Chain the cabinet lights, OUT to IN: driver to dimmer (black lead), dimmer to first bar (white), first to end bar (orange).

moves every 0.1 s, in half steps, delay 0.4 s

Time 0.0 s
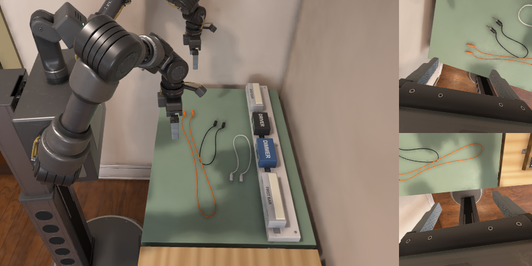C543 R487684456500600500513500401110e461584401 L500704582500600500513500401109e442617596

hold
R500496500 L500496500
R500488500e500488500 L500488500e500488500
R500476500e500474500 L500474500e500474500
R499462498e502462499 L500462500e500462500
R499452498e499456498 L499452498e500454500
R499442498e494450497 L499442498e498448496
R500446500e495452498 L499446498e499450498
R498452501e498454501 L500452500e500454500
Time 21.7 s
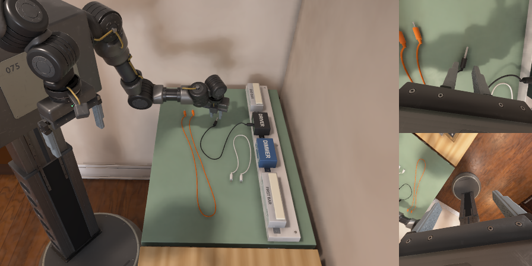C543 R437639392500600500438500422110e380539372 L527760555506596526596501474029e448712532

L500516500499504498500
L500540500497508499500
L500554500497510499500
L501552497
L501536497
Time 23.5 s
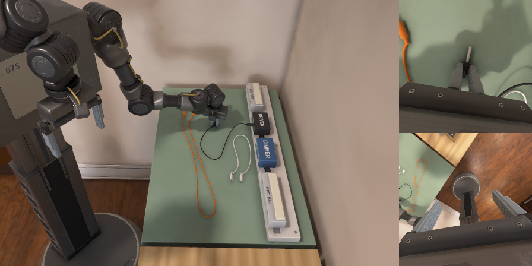C543 R437639392500600500438500422110e380539372 L527772555508597524595500470013e448713525

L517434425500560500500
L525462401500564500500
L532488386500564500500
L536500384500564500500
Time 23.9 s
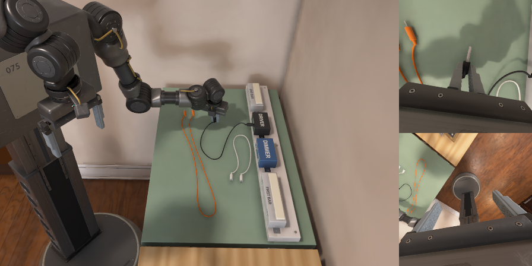C543 R437639392500600500438500422110e380539372 L527762553510597523592500461014e446713529

L536506384498564501500
L536508384498564501500
L543514393497562499500
L552522405499558498500
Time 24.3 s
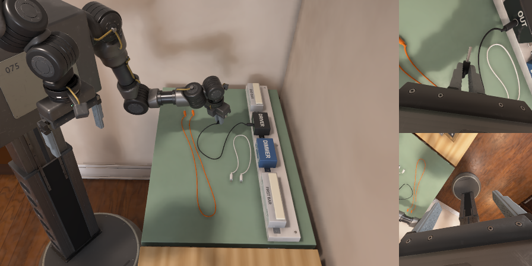C543 R437639392500600500438500422110e380539372 L531753536519597518568500427013e445714525

L559532437500552500500
L562536467500542500500
L556528491499528498500
L545518499499514498500
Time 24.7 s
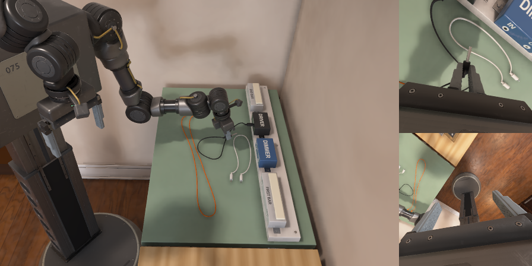C543 R437639392500600500438500422110e380539372 L539755513524597508531500405013e450715513

L526506502
L510500502
L501498502500500500500
hold
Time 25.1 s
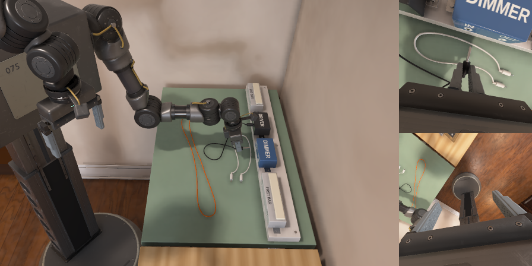C543 R437639392500600500438500422110e380539372 L551761505525597500502500400013e459712505

L500500500
L499500503
L500502509
L501502515
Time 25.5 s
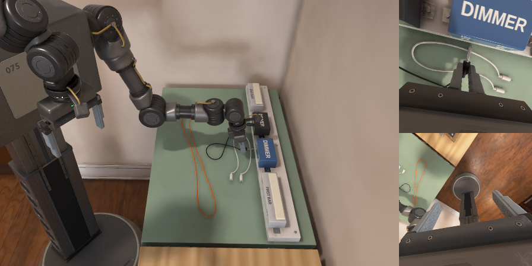C543 R437639392500600500438500422110e380539372 L555762505526597499500499400013e463711505

L504502516
L505500513
L505500509
L509500504
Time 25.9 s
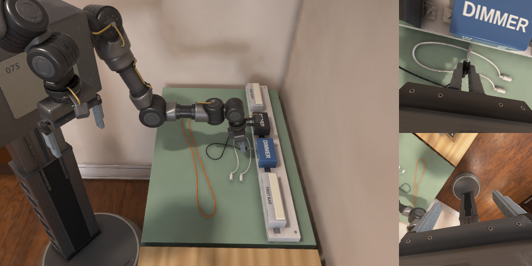C543 R437639392500600500438500422110e380539372 L555762505525597499500499400013e463711505

L513500500
L520498499
L526498498
L531498499
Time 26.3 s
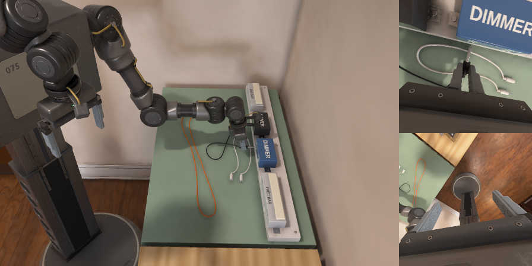C543 R437639392500600500438500422110e380539372 L556762508525597499500499400013e464711506

L536496499
L536498499
L538498500
L541500501
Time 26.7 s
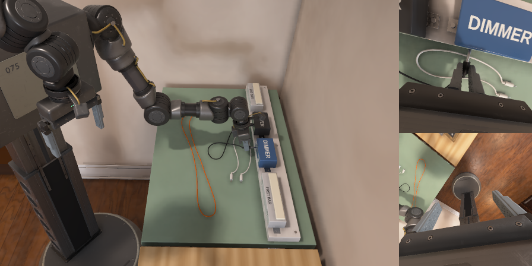C543 R437639392500600500438500422110e380539372 L560762508525597499500499400013e467709506

L540500499
L531498499
hold
L528498501
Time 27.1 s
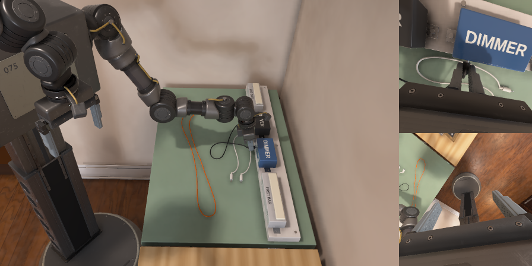C543 R436639392500600500438500422110e380539372 L564762508523597499500499400013e473706506

hold
hold
L512500501
L498500501
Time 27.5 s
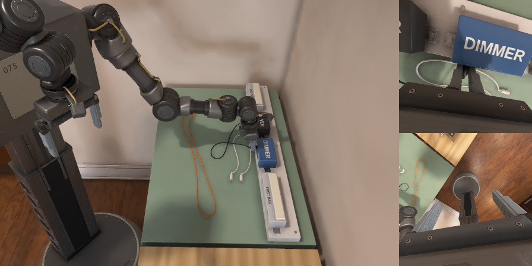C543 R436639392500600500438500422110e380539372 L565762508522598499500499400013e477705507

L496500500
L496498500
hold
hold
hold
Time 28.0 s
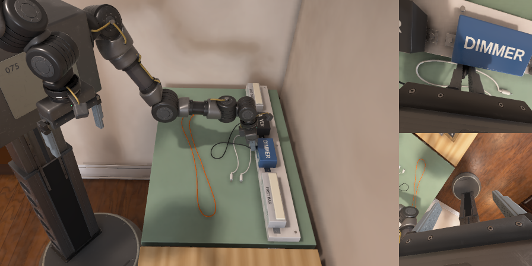C543 R438639392500600500437500422110e380539372 L565762508524597499500500400013e475706506

L498498501500500500500
hold
L498498501
hold
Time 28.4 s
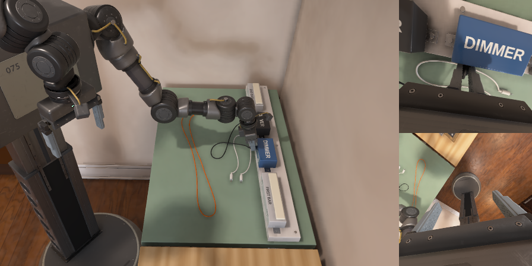C543 R437639392500600500437500422110e380539372 L565762508525597500500500400013e474706506

hold
L498498501
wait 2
L498498501500500500516
hold
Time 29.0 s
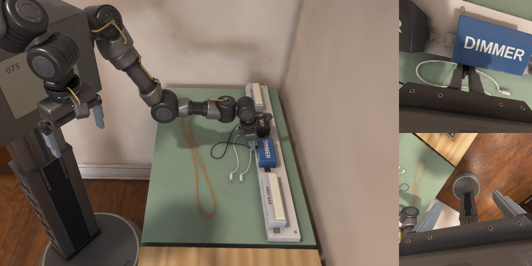C543 R437639392500600500438500422110e380539372 L565762508525597499499499400013e474706506

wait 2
L497496499500502500500
L489472497501510497500
L481450490501522497500
L477450478500542500500
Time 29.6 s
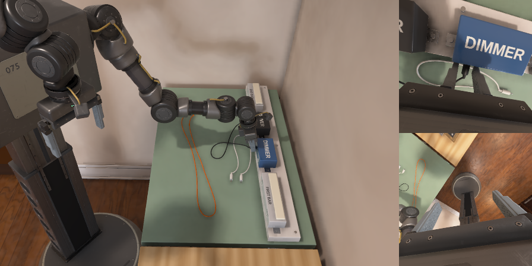C543 R437639392500600500438500422110e380539372 L565762508525597499499499400029e474706506

L480464466500556500500
L483480455500564500500
L485490449500566500500
L486496448500566500500
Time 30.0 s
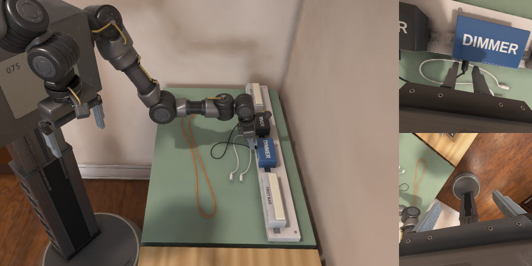C543 R438639392500600500438500422110e380539372 L563757508526597498493500400029e471707506

L485500449500566500500
L484502448500566500500
L483506450500566500500
L483510450498566501500
